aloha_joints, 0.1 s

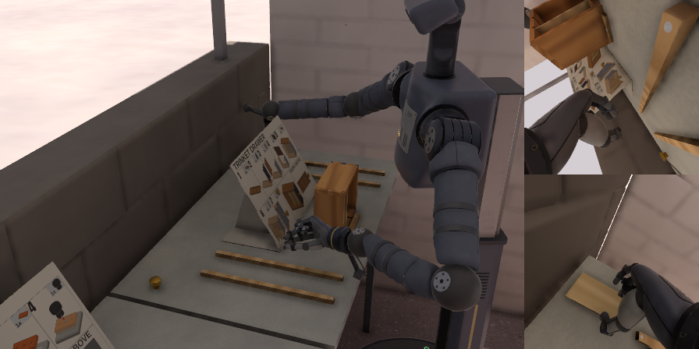R joints 29 55 -24 63 21 -81 107, 500 -674 48, 20 -5 -98, -31 -95 -1, 39, tips 15 9 116, 15 83 116, 6 44 74, -10 40 66, -21 39 60. L joints 10 55 -60 126 -43 -23 -3, 435 109 100, 97 -4 -25, 6 100 7, 21, tips 15 -29 124, 24 -65 126, 6 -65 125, -10 -40 66, -22 -39 59. Torso joints 777. Base. Camera 466 1387 946, 2 -89 -45, -100 -1 -3
[0.168, 0.967, -1.048, 2.204, -0.747, -0.399, -0.047, 0.22, 0.015, -0.029, 0.124, 0.024, -0.065, 0.126, 0.006, -0.065, 0.125, -0.010, -0.040, 0.066, -0.022, -0.039, 0.059, 0.501, 0.968, -0.419, 1.105, 0.370, -1.420, 1.875, 0.41, 0.015, 0.009, 0.116, 0.015, 0.083, 0.116, 0.006, 0.044, 0.074, -0.010, 0.040, 0.066, -0.021, 0.039, 0.060, 0.777, 0.000, 0.000, 0.000]

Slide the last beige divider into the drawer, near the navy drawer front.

[0.165, 0.967, -1.047, 2.206, -0.750, -0.400, -0.046, 0.21, 0.015, -0.029, 0.124, 0.024, -0.065, 0.126, 0.006, -0.065, 0.125, -0.010, -0.040, 0.065, -0.021, -0.039, 0.059, 0.540, 0.945, -0.432, 1.043, 0.345, -1.425, 1.872, 0.41, 0.015, 0.010, 0.115, 0.015, 0.084, 0.115, 0.006, 0.044, 0.073, -0.010, 0.041, 0.066, -0.021, 0.039, 0.060, 0.777, 0.000, 0.000, -0.001]
